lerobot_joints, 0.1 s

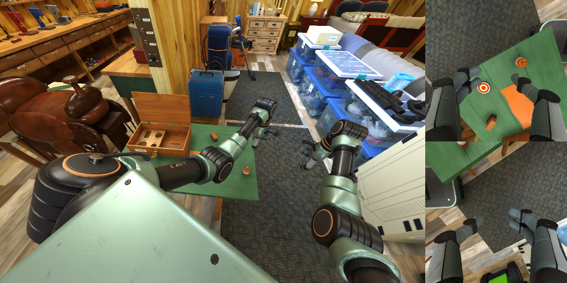R joints 49 -11 56 1 -102 7, 641 -101 189, 3 14 -99, 100 1 4, 44, tips 0 -31 145, 12 30 147, -12 31 147. L joints 46 -11 59 -1 -103 5, 630 115 177, 3 -13 -99, -100 5 -4, 52, tips 0 35 146, 12 -34 147, -12 -34 147. Torso joints 749. Base. Camera 108 54 758, 53 36 -77, 57 -82 1
{"right_j1.pos": 48.9, "right_j2.pos": -10.6, "right_j3.pos": 55.5, "right_j4.pos": 1.1, "right_j5.pos": -102.0, "right_j6.pos": 7.2, "right_grip.pos": 35, "right_thumb_x.pos": 0.0, "right_thumb_y.pos": -31.1, "right_thumb_z.pos": 145.4, "right_index_x.pos": 11.5, "right_index_y.pos": 30.2, "right_index_z.pos": 146.6, "right_middle_x.pos": -11.5, "right_middle_y.pos": 30.6, "right_middle_z.pos": 146.9, "left_j1.pos": 46.2, "left_j2.pos": -11.3, "left_j3.pos": 58.6, "left_j4.pos": -1.1, "left_j5.pos": -102.9, "left_j6.pos": 4.6, "left_grip.pos": 41, "left_thumb_x.pos": 0.0, "left_thumb_y.pos": 35.1, "left_thumb_z.pos": 145.6, "left_index_x.pos": 11.5, "left_index_y.pos": -33.9, "left_index_z.pos": 146.6, "left_middle_x.pos": -11.5, "left_middle_y.pos": -33.8, "left_middle_z.pos": 146.7, "t1.pos": 748.9, "forward.pos": 0.0, "left.pos": 0.0, "turn_left.pos": 0.0}

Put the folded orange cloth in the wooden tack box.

{"right_j1.pos": 48.9, "right_j2.pos": -10.7, "right_j3.pos": 55.7, "right_j4.pos": 1.0, "right_j5.pos": -102.2, "right_j6.pos": 7.2, "right_grip.pos": 35, "right_thumb_x.pos": 0.0, "right_thumb_y.pos": -31.2, "right_thumb_z.pos": 145.5, "right_index_x.pos": 11.5, "right_index_y.pos": 30.1, "right_index_z.pos": 146.7, "right_middle_x.pos": -11.5, "right_middle_y.pos": 31.4, "right_middle_z.pos": 146.7, "left_j1.pos": 41.4, "left_j2.pos": -9.2, "left_j3.pos": 65.3, "left_j4.pos": -1.6, "left_j5.pos": -105.1, "left_j6.pos": -4.7, "left_grip.pos": 41, "left_thumb_x.pos": 0.0, "left_thumb_y.pos": 35.9, "left_thumb_z.pos": 145.1, "left_index_x.pos": 11.5, "left_index_y.pos": -34.2, "left_index_z.pos": 146.6, "left_middle_x.pos": -11.5, "left_middle_y.pos": -34.6, "left_middle_z.pos": 146.9, "t1.pos": 748.8, "forward.pos": 0.2, "left.pos": -0.1, "turn_left.pos": 0.0}
